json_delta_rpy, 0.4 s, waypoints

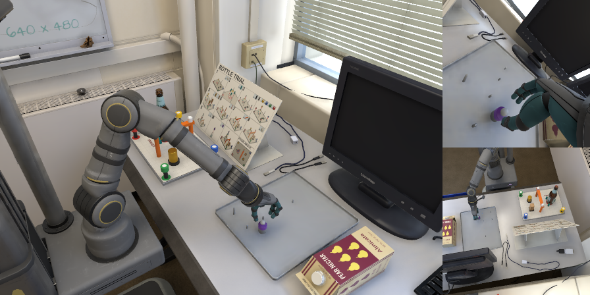R 466 -189 807, 0 1 -100, 98 -21 0, 38, tips 12 14 105, 20 65 106, 5 65 105. Base. Camera 18 -670 1541, 43 68 -60, 84 -54 -1

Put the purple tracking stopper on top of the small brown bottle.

{"arm": {"position": {"x": -1.4, "y": 1.7, "z": -20.7}, "thumb": {"thumb_x": 0.1, "thumb_y": -0.2, "thumb_z": 0.0}, "middle": {"middle_x": -0.1, "middle_y": 0.0, "middle_z": -0.1}}, "base": {"forward": -0.1, "left": 0.1, "turn_left": 0.0}}
